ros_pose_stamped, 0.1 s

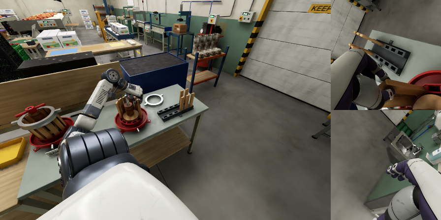R 491 -426 548, 0 0 -100, 100 0 0, 96, tips 15 -12 123, 21 106 124, 4 106 125, -13 107 122, -28 104 102. L 349 613 187, 16 17 -97, -79 61 -2, 1, tips 15 -34 124, 16 -56 125, 7 -45 63, -10 -43 56, -22 -41 51. Head 50 43. Camera 104 63 648, 48 56 -68, 76 -65 0
right_pose: {position: {x: 0.4908, y: -0.4259, z: 0.5484}, orientation: {x: -0.707, y: -0.707, z: 0.000, w: 0.000}}
right_gripper: {position: 0.0960}
right_thumb: {thumb_x: 0.0149, thumb_y: -0.0120, thumb_z: 0.1231}
right_index: {index_x: 0.0211, index_y: 0.1056, index_z: 0.1242}
right_middle: {middle_x: 0.0039, middle_y: 0.1063, middle_z: 0.1253}
right_ring: {ring_x: -0.0125, ring_y: 0.1067, ring_z: 0.1216}
right_little: {little_x: -0.0281, little_y: 0.1044, little_z: 0.1022}
left_pose: {position: {x: 0.3488, y: 0.6126, z: 0.1872}, orientation: {x: -0.438, y: 0.891, z: 0.044, w: 0.109}}
left_gripper: {position: 0.0009}
left_thumb: {thumb_x: 0.0149, thumb_y: -0.0343, thumb_z: 0.1237}
left_index: {index_x: 0.0161, index_y: -0.0556, index_z: 0.1254}
left_middle: {middle_x: 0.0068, middle_y: -0.0448, middle_z: 0.0628}
left_ring: {ring_x: -0.0100, ring_y: -0.0428, ring_z: 0.0560}
left_little: {little_x: -0.0219, little_y: -0.0411, little_z: 0.0513}
head: {pan: 0.865, tilt: 0.742}

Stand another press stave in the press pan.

left_pose: {position: {x: 0.3473, y: 0.6137, z: 0.1812}, orientation: {x: -0.439, y: 0.891, z: 0.038, w: 0.107}}
left_gripper: {position: 0.0000}
left_thumb: {thumb_x: 0.0163, thumb_y: -0.0502, thumb_z: 0.1188}
left_index: {index_x: 0.0190, index_y: -0.0393, index_z: 0.1189}
left_ring: {ring_x: -0.0101, ring_y: -0.0430, ring_z: 0.0558}
left_little: {little_x: -0.0213, little_y: -0.0407, little_z: 0.0517}
head: {pan: 0.863, tilt: 0.742}
